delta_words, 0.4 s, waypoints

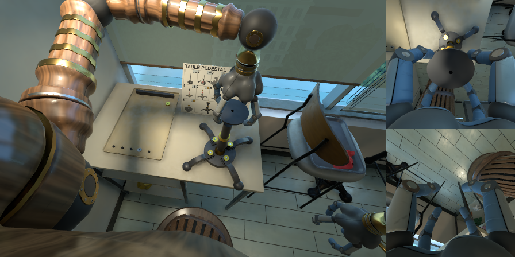R 556 773 30, 0 100 0, -95 0 31, 80, tips 0 -50 179, 50 0 179, 0 50 179, -50 0 179. L 143 471 386, 0 100 0, 76 0 65, 112, tips 0 67 179, 66 0 178, 1 -65 178, -66 0 179. Base. Camera 1707, 0 84 55, 100 0 0

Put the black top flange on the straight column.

R right 0 close 1i500500500m500500500r500500500 L down 2 near 1 tipaway 0 close 15t500477495i468502492m500531492r532502492 B500500500
